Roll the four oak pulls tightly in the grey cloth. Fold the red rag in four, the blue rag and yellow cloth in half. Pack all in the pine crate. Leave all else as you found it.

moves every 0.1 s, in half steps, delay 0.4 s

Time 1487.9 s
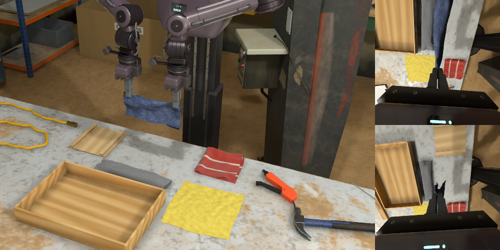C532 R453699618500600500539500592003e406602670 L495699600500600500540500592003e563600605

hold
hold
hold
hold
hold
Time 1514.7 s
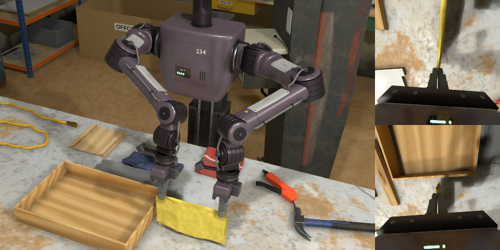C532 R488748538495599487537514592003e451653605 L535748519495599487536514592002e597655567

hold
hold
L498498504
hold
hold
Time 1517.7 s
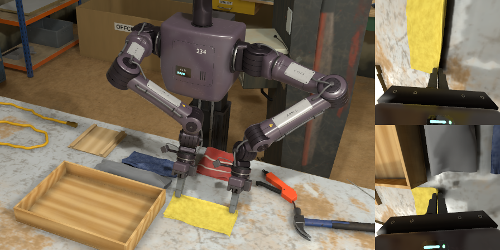C532 R501775571484591461534542584003e452668604 L548775553485591460534542584002e624670586

R500500504498500500490 L498500502500500500490
R500502504500500500517 L498500504500500500517
hold
L500500502
hold
hold
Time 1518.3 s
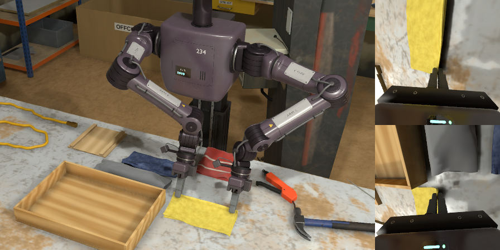C532 R501775571484591461534543584003e452669604 L548775552485591461534542584002e624671586

hold
hold
hold
R498498504 L498496504
R501488508500500498500 L501486508
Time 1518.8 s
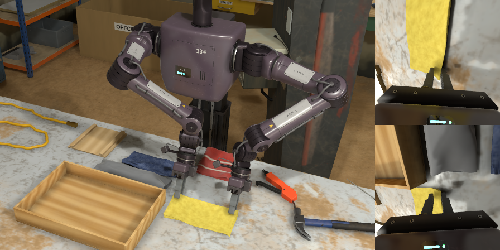C532 R501775571484591461534542584020e452669604 L548775552485591461534542584019e624671586

R503476510502500498500 L503476510502500500500
R501472512504500500500 L503472512504500500500
R503472512504500500500 L502472514506500497500
R503474512504500498500 L501472510
R499470512506500495530 L499470510506500497530
R483450512513498492500 L479452512516500498500
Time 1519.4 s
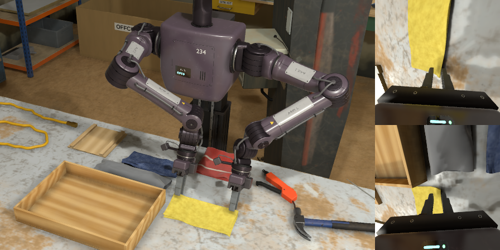C532 R502772572485591462534541585020e451667604 L549772554485591462534541585019e626670587

R467430510519498488500 L459432513524500497500
R455422509522498483500e415452534 L449420512528502495500
R457428509522498483500 L453424513525502493500
R477454507513498490500 L471452509516500496500
R494484505504500498500 L493484505
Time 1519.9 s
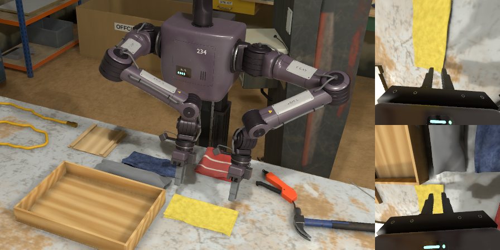C532 R500761575489595470535532588026e445662605 L546761557486595471535532588021e625667587

hold
hold
hold
hold
L494498503
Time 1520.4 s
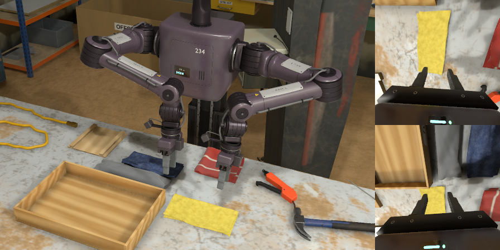C532 R493749576499598482536518591050e430654612 L539749558489598485536518592049e617661578

R496498502 L494498503
hold
hold
hold
R475502525502500496534 L467500526504502502534
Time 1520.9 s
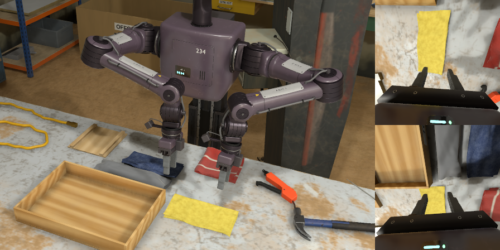C532 R493749576499598482536518591050e430654612 L538749558489598485536518592049e616661578

R449502544503500492500 L435500550508502503500
R435502552503500490500 L420500560508500503500
R437502551503500490500 L418500558509500505500
R441504551503500490500e433502564 L424504557509502505500
R445502549503500490500 L428502555509502505500
R445502551503498492500 L428502555509500505500
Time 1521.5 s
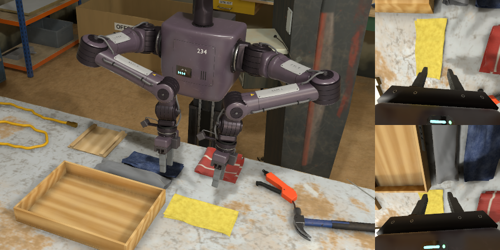C532 R486750582502599483537515592050e418655620 L530749565487599489537515592049e606661571

R441502551503498492500 L426502555509500507500e425504478
R439502549505500491500 L426502557509502505500
R441502549505500489500e453508596 L426500557509502505500
R443502549503500490500 L426500557509500505500
R443502549503500492500 L426502555509500507500
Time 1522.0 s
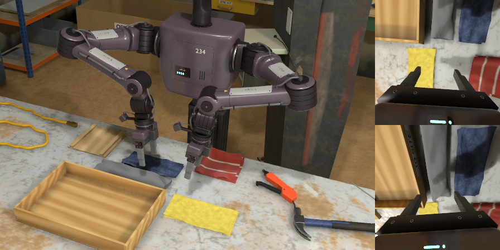C532 R472750594511598485537510592084e403656636 L510750578483599497537509593083e591662564

R443502551503500492500 L428504555509502507500
R449502546503500492500 L433502550509502505500
R471502529 L459500533
hold
R504498500
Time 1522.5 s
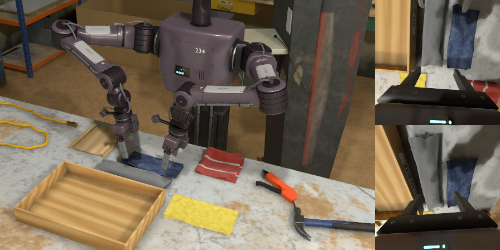C532 R455751607520597489538503593084e391659663 L489751593479598505537503593083e569664560

hold
R502498502500500500500
hold
L502498504
L506498503
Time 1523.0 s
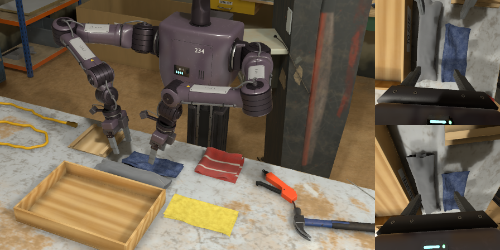C532 R448752614524597490538500593084e389662676 L480751600477597509538500593083e560666561

hold
L506500499
hold
hold
B501499500
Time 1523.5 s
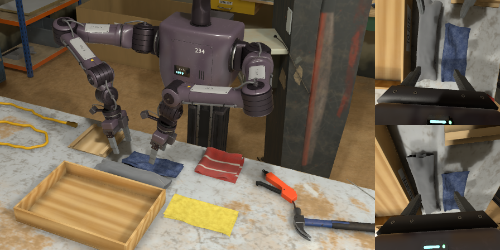C532 R447752614524597490538500593084e389662677 L480751601477597509538500592083e560666561

B508496501
B519492502
B527489503
B526490503
B516493502
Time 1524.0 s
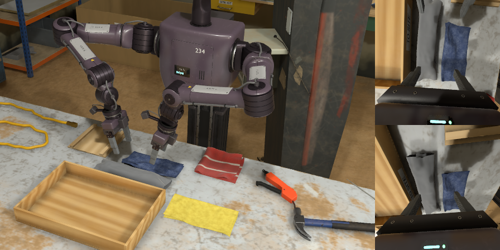C532 R447752614524597490538500593084e389662677 L481752600477597509538500593083e560666561

hold
L512492515498500502500
hold
hold
hold
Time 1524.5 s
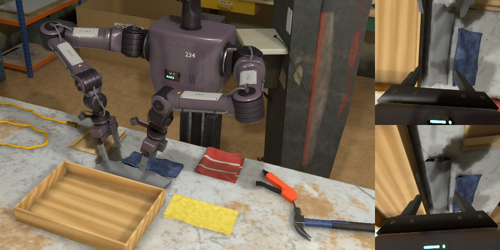C532 R438753603525596491537499593084e380662667 L471752590477597510537499593083e553666553

hold
R502500500
hold
hold
hold
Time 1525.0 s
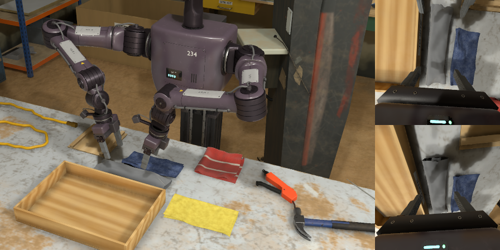C532 R440752605524597490537500593084e381662667 L473751592476597509537500593083e553667553

R504536502500500500496 L500538502500500500496
R508574501 L498576502
R506578499 L498580502
R504562502 L500562500500500502500
R502542504 L502542502
